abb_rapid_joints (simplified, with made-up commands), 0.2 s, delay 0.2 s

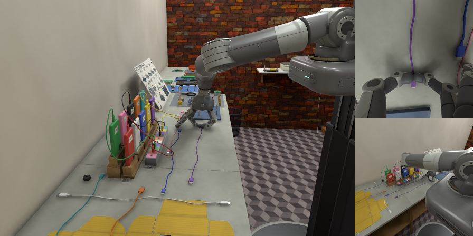R joints -8 101 -69 100 -47 -85 119, 456 -360 803, 6 -1 -100, 98 -21 6, 0, tips 0 -13 157, 30 118 163, 0 8 160, -30 119 162. Torso joints 912. Base. Camera 583 951 1338, 0 -94 -34, -100 1 -1
MoveAbsJ [-8.0,100.7,-69.2,99.5,-47.0,-84.8,119.4], v10, fine, tool0;
g_MoveTo 0.0;
Set_thumb [0.0,-13.0,157.0];
Set_index [30.3,117.8,162.9];
Set_middle [0.0,7.7,160.3];
Set_ring [-30.3,118.6,162.1];
Set_torso [912.0];
Set_base [0.0,0.0,0.0];

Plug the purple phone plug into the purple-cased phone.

MoveAbsJ [-8.3,99.0,-70.3,100.9,-48.0,-86.0,119.6], v80, fine, tool0;
Set_thumb [0.0,-9.6,155.9];
Set_index [30.3,117.6,163.4];
Set_middle [0.0,1.7,157.3];
Set_ring [-30.3,113.3,166.4];
